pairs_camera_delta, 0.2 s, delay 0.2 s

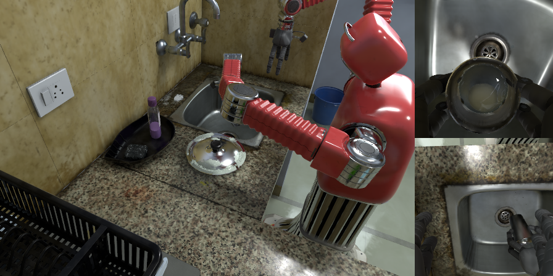R 293 -310 1212, -2 76 65, -42 58 -70, 126, tips 18 -74 147, 18 74 147, -18 74 147, -18 -74 147. L 104 -121 1291, 3 75 66, 24 -64 73, 54, tips 19 34 146, 18 -36 146, -18 -35 146, -18 34 146. Camera 1607, 3 -76 -65

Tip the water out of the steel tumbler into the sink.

R: position x=+0 y=+0 z=+0 | L: position x=+16 y=-10 z=-10 rotation rx=-2.1 ry=+1.8 rz=-17.3 grip=-15 thumb thumb_x=-1 thumb_y=-27 thumb_z=-8 index index_x=+0 index_y=+41 index_z=-14 middle middle_x=+0 middle_y=+40 middle_z=-14 ring ring_x=+0 ring_y=-38 ring_z=-14
